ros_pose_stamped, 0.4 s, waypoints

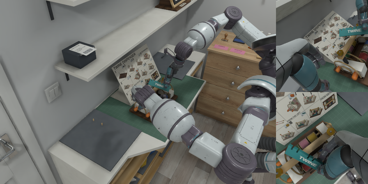R 601 331 184, -20 66 -73, 51 -57 -65, 2, tips 21 45 153, 34 67 154, 9 68 154. L 580 599 213, 23 -10 -97, -87 41 -25, 45, tips 21 -25 153, 34 -91 155, 9 -91 154. Base. Camera -92 1229 1034, 57 -53 -63, -69 -73 -1
right_pose: {position: {x: 0.6007, y: 0.3308, z: 0.1842}, orientation: {x: -0.885, y: -0.286, z: -0.009, w: 0.368}}
right_gripper: {position: 0.0024}
right_thumb: {thumb_x: 0.0215, thumb_y: 0.0447, thumb_z: 0.1530}
right_index: {index_x: 0.0338, index_y: 0.0670, index_z: 0.1543}
right_middle: {middle_x: 0.0092, middle_y: 0.0680, middle_z: 0.1538}
left_pose: {position: {x: 0.5802, y: 0.5995, z: 0.2129}, orientation: {x: -0.531, y: 0.838, z: -0.104, w: 0.072}}
left_gripper: {position: 0.0452}
left_thumb: {thumb_x: 0.0212, thumb_y: -0.0254, thumb_z: 0.1534}
left_index: {index_x: 0.0337, index_y: -0.0913, index_z: 0.1550}
left_middle: {middle_x: 0.0093, middle_y: -0.0908, middle_z: 0.1545}
base: {forward: 0.0000, left: 0.0000, turn_left: 0.000}

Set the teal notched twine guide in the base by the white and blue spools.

right_pose: {position: {x: 0.5950, y: 0.3323, z: 0.1861}, orientation: {x: -0.872, y: -0.411, z: -0.039, w: 0.264}}
right_gripper: {position: 0.0000}
right_thumb: {thumb_x: 0.0236, thumb_y: 0.0668, thumb_z: 0.1446}
right_index: {index_x: 0.0315, index_y: 0.0569, index_z: 0.1502}
right_middle: {middle_x: 0.0080, middle_y: 0.0576, middle_z: 0.1488}
left_pose: {position: {x: 0.5798, y: 0.5999, z: 0.2133}, orientation: {x: -0.531, y: 0.838, z: -0.105, w: 0.072}}
left_gripper: {position: 0.0457}
left_thumb: {thumb_x: 0.0210, thumb_y: -0.0256, thumb_z: 0.1534}
left_index: {index_x: 0.0338, index_y: -0.0912, index_z: 0.1550}
base: {forward: 0.0000, left: 0.0001, turn_left: 0.000}
